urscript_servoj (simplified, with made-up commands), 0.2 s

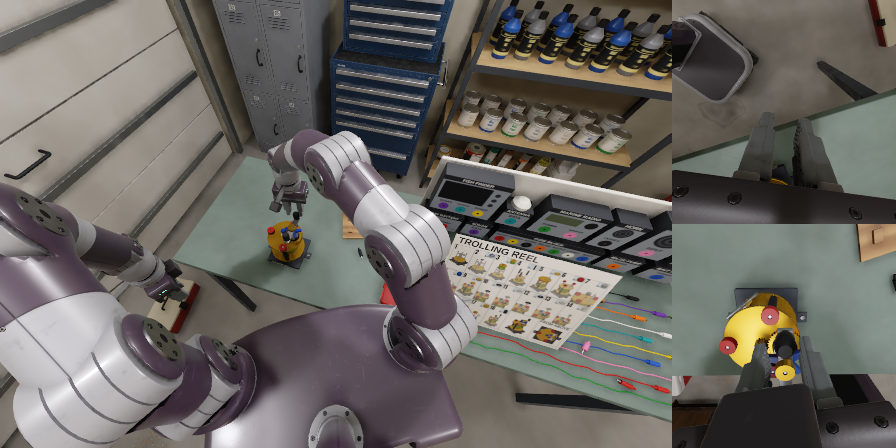R joints -24 40 29 63 0 48 44, 511 11 225, 0 0 -100, -34 -94 0, 30. L joints 32 1 46 109 0 24 -92, 306 341 240, 0 0 -100, 87 50 0, 22. Torso joints 891. Base. Camera 12 -13 893, 53 -12 -84, -22 -98 0
right: servoj([-0.4167, 0.6966, 0.4996, 1.0919, 0.0010, 0.8456, 0.7625])
right: rq_move(174)
left: servoj([0.5546, 0.0126, 0.8015, 1.9007, -0.0058, 0.4204, -1.5997])
left: rq_move(196)
set_torso([0.891])
set_base([0.000, 0.000, 0.0000])

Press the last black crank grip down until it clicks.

right: servoj([-0.4167, 0.7058, 0.5017, 1.0876, 0.0011, 0.8378, 0.7621])
left: servoj([0.5545, 0.0143, 0.8022, 1.8993, -0.0058, 0.4194, -1.5992])
set_base([0.000, 0.000, -0.0001])
